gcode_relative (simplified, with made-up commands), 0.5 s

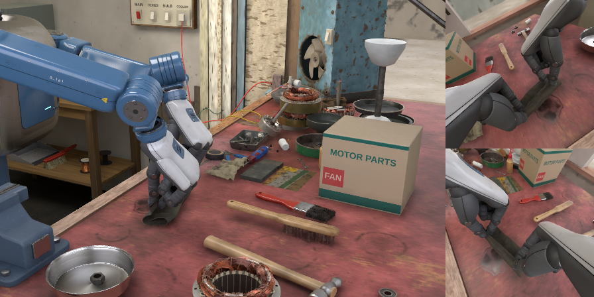R 750 -390 928, -45 12 -89, 85 37 -38, 0, tips 21 57 178, 23 76 179, 9 64 89, -14 61 79, -31 60 72. L 734 -260 927, -29 -16 -94, -94 23 24, 0, tips 21 -54 177, 24 -72 178, 9 -64 89, -14 -61 79, -31 -59 72. Camera 1199 -1400 1452, -27 90 -34, 96 28 0

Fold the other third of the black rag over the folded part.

T1 G91 G1 X13.8 Y0.6 Z-6.9 A-0.7 B10.8 C-0.3 S0.0
T2 G91 G1 X17.7 Y2.7 Z-9.0 A-1.5 B18.6 C-0.4 S0.0
